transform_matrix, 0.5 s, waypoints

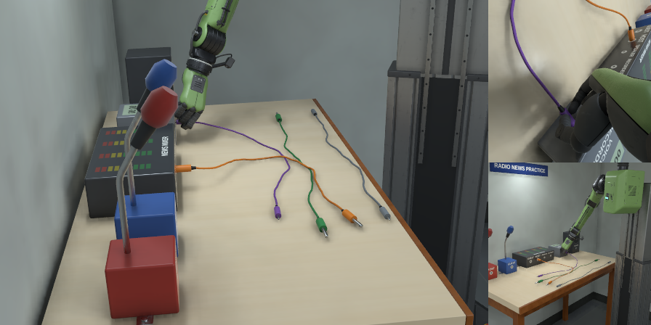R 102 -622 841, -8 -59 -80, 83 41 -38, 1, tips 24 35 107, 19 56 107, 6 45 62, -11 43 55. Base. Camera 1507 47 1361, -87 -31 -38, -32 95 -3
matrix: -0.554 0.829 -0.076 0.102 0.692 0.409 -0.594 -0.622 -0.462 -0.382 -0.801 0.841; gripper: 0.001; thumb: 0.024 0.035 0.107; index: 0.019 0.056 0.107; middle: 0.006 0.045 0.062; ring: -0.011 0.043 0.055
base: 0.000 0.000 0.000

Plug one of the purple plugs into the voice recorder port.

matrix: -0.548 0.829 -0.115 0.103 0.691 0.370 -0.622 -0.621 -0.473 -0.420 -0.775 0.841; thumb: 0.023 0.041 0.104; index: 0.020 0.050 0.105; middle: 0.006 0.045 0.063; ring: -0.011 0.044 0.055
base: 0.000 0.000 0.001
